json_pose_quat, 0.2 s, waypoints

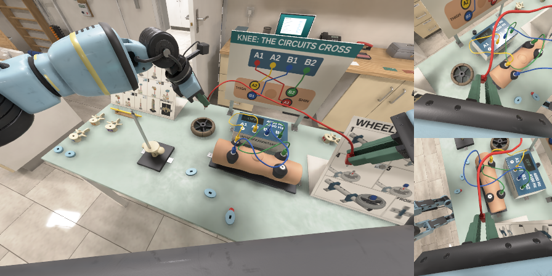R 337 -348 280, 24 42 -88, 88 -48 1, 12. L 601 -34 256, 20 -49 -85, -97 -24 -9, 12. Base. Head -5 50. Camera 186 -7 557, 64 -5 -77, -8 -100 0
{"right": {"position": [0.337, -0.348, 0.280], "rotation": [0.122, -0.831, -0.497, -0.218], "gripper": 0.012}, "left": {"position": [0.601, -0.034, 0.256], "rotation": [0.136, 0.750, -0.600, 0.241], "gripper": 0.012}, "base": [0.000, 0.000, 0.000], "head": [-0.085, 0.871]}

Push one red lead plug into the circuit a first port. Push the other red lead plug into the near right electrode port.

{"right": {"position": [0.343, -0.350, 0.254], "rotation": [0.150, -0.818, -0.484, -0.271], "gripper": 0.000}, "left": {"position": [0.629, -0.081, 0.239], "rotation": [0.168, 0.753, -0.575, 0.273], "gripper": 0.000}, "base": [0.000, 0.000, -0.001], "head": [-0.082, 0.870]}
